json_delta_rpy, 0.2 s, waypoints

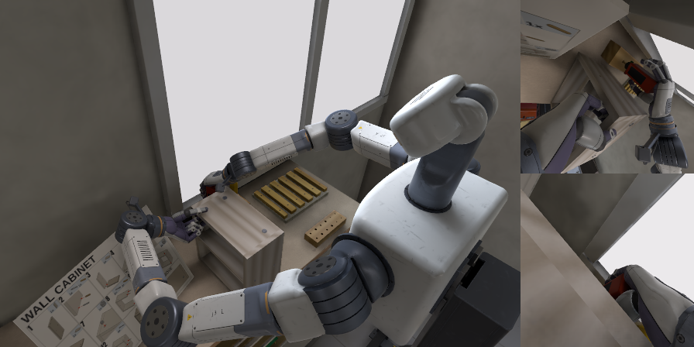R 678 16 155, 3 0 -100, 95 30 3, 61, tips 15 9 125, 21 85 126, 4 85 125, -12 86 122, -28 88 110. L 568 132 250, -27 -94 19, -3 21 98, 11, tips 15 -33 124, 24 -59 126, 7 -58 125, -10 -43 56, -22 -41 51. Base. Camera -71 545 1031, 54 -55 -64, -69 -73 4

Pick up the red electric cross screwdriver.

{"right": {"position": {"x": 0.6, "y": 0.2, "z": -1.2}, "rotation": {"roll": -0.1, "pitch": 0.1, "yaw": 0.0}, "thumb": {"thumb_x": 0.0, "thumb_y": -1.0, "thumb_z": -1.0}, "index": {"index_x": 0.0, "index_y": -1.4, "index_z": 0.0}, "middle": {"middle_x": 0.0, "middle_y": -2.5, "middle_z": 0.0}, "ring": {"ring_x": 0.0, "ring_y": -2.6, "ring_z": 0.0}, "little": {"little_x": 0.0, "little_y": -2.0, "little_z": 0.0}}, "left": {"position": {"x": -0.8, "y": 0.8, "z": -6.3}, "rotation": {"roll": 0.3, "pitch": -0.3, "yaw": 0.0}, "grip": 0.00, "thumb": {"thumb_x": 0.3, "thumb_y": -37.8, "thumb_z": -19.9}, "index": {"index_x": -2.6, "index_y": 14.5, "index_z": -5.5}, "middle": {"middle_x": -0.7, "middle_y": 7.8, "middle_z": -3.3}, "ring": {"ring_x": -0.1, "ring_y": -0.3, "ring_z": -0.3}, "little": {"little_x": 0.4, "little_y": 0.0, "little_z": 0.0}}, "base": {"forward": 0.0, "left": -0.5, "turn_left": 0.0}}
